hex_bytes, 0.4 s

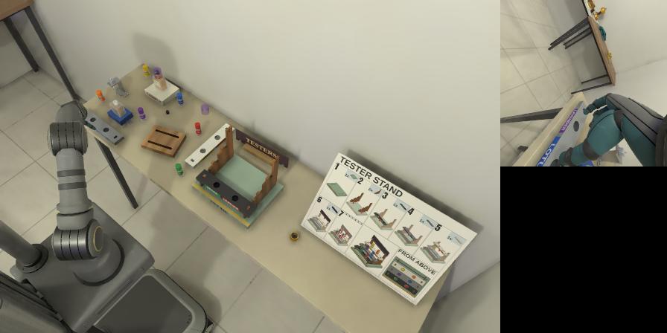R -628 1102 954, 22 94 27, -77 0 63, 48, tips 13 -2 104, 13 81 105, 5 36 63. Base. Camera 1171, 0 83 56, 100 0 0

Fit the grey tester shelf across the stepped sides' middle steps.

7E37FE8188018108006758008008008008008008008008009E7816802
